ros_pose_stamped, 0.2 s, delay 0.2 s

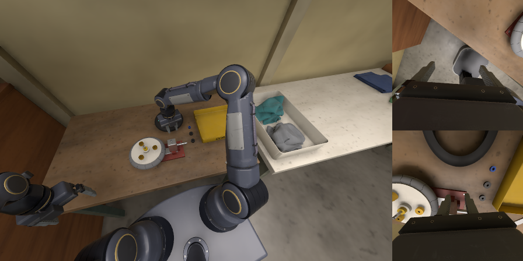R 505 -74 913, 0 0 -100, 8 -100 0, 33. L 252 337 991, 0 0 -100, 36 -93 0, 110. Base. Camera 40 -27 1509, 55 -23 -80, -38 -92 0
right_pose: {position: {x: 0.5053, y: -0.0742, z: 0.9127}, orientation: {x: 0.999, y: 0.040, z: -0.002, w: 0.001}}
right_gripper: {position: 0.0335}
left_pose: {position: {x: 0.2523, y: 0.3374, z: 0.9913}, orientation: {x: 0.984, y: 0.181, z: 0.002, w: 0.000}}
left_gripper: {position: 0.1100}
base: {forward: 0.0000, left: 0.0000, turn_left: 0.000}

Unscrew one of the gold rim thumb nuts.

right_pose: {position: {x: 0.4704, y: -0.0007, z: 0.9349}, orientation: {x: 0.915, y: -0.403, z: -0.002, w: 0.003}}
left_pose: {position: {x: 0.2521, y: 0.3375, z: 0.9914}, orientation: {x: 0.984, y: 0.181, z: 0.002, w: 0.001}}
